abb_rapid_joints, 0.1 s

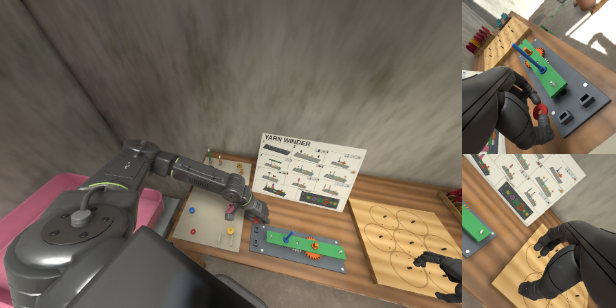R joints 29 99 -55 122 79 -27 6, 402 -370 211, 0 0 -100, 91 42 0, 48, tips 13 9 105, 20 70 105, 6 70 105, -9 34 55, -18 33 50. L joints 58 49 -95 118 58 -38 -3, 367 64 99, 0 0 -100, -23 97 0, 9, tips 15 -23 91, 15 -53 92, 5 -37 55, -8 -35 49, -18 -34 44. Torso joints 808. Base. Camera 123 39 699, 61 34 -72, 49 -87 0
T_ROB_R: MoveAbsJ [28.8,99.1,-54.6,122.2,79.4,-27.2,5.5], vmax, fine, tool0;
T_ROB_R: g_MoveTo 48.1;
T_ROB_R: Set_thumb [12.8,9.0,104.6];
T_ROB_R: Set_index [19.6,69.6,105.3];
T_ROB_R: Set_middle [5.8,69.8,105.3];
T_ROB_R: Set_ring [-8.6,33.5,55.3];
T_ROB_R: Set_little [-18.2,32.5,49.8];
T_ROB_L: MoveAbsJ [58.0,48.9,-95.4,118.1,58.3,-38.1,-2.8], vmax, fine, tool0;
T_ROB_L: g_MoveTo 9.2;
T_ROB_L: Set_thumb [14.6,-23.3,90.8];
T_ROB_L: Set_index [14.9,-52.9,92.1];
T_ROB_L: Set_middle [5.1,-37.4,54.5];
T_ROB_L: Set_ring [-8.0,-35.1,48.8];
T_ROB_L: Set_little [-17.9,-34.0,44.4];
Set_torso [807.8];
Set_base [0.0,0.0,0.0];

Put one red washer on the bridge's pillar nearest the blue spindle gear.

T_ROB_R: MoveAbsJ [28.8,99.1,-54.6,122.2,79.5,-27.1,5.4], vmax, fine, tool0;
T_ROB_R: Set_thumb [12.7,9.3,104.6];
T_ROB_R: Set_index [19.5,69.1,105.3];
T_ROB_R: Set_middle [5.8,69.2,105.4];
T_ROB_R: Set_ring [-8.6,33.6,54.9];
T_ROB_R: Set_little [-17.9,32.6,49.8];
T_ROB_L: MoveAbsJ [54.0,37.8,-94.6,113.2,48.5,-40.9,6.5], vmax, fine, tool0;
T_ROB_L: g_MoveTo 0.0;
T_ROB_L: Set_thumb [14.4,-27.6,88.6];
T_ROB_L: Set_index [15.9,-47.0,89.6];
T_ROB_L: Set_middle [5.2,-37.4,54.4];
T_ROB_L: Set_ring [-8.2,-34.3,49.4];
T_ROB_L: Set_little [-17.6,-34.1,44.5];
